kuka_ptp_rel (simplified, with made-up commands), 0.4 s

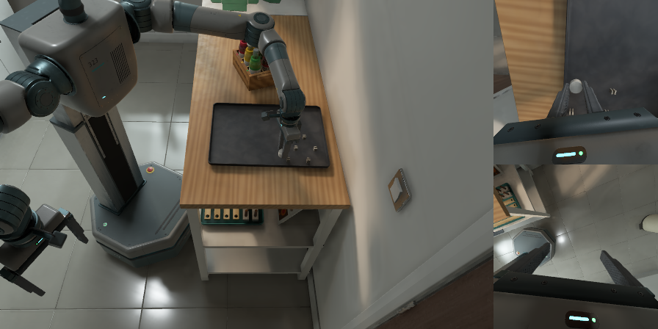R joints 6 102 5 114 105 -95 24, 415 -552 1150, 0 0 -100, 0 -100 0, 128. L joints 83 30 -94 80 -95 82 -90, 697 185 921, 0 0 -100, -64 77 0, 32. Torso joints 763. Base. Camera 903 -629 1941, -24 54 -80, 89 45 4

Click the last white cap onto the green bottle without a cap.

R: PTP_REL {A1 -0.18, A2 0.05, A3 0.07, A4 -0.10, A5 0.01, A6 0.08, A7 -0.08}
L: PTP_REL {A1 3.47, A2 11.01, A3 1.35, A4 13.10, A5 1.99, A6 3.59, A7 1.79}
L: GRIP(0.0)
